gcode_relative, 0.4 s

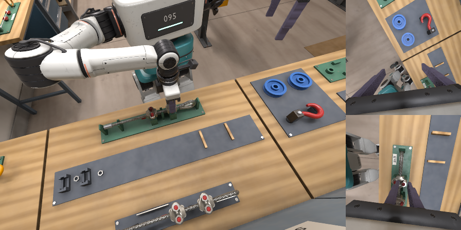R 356 -102 97, 1 0 -100, 98 -21 1, 28. L 326 327 300, 0 0 -100, 88 -47 0, 128. Base. Camera 683 -216 646, -46 16 -87, 42 91 -5

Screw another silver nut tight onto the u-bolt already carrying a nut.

T1 G91 G1 X-0.2 Y0.3 Z0.3 A0.0 B-0.1 C47.6 S28.5
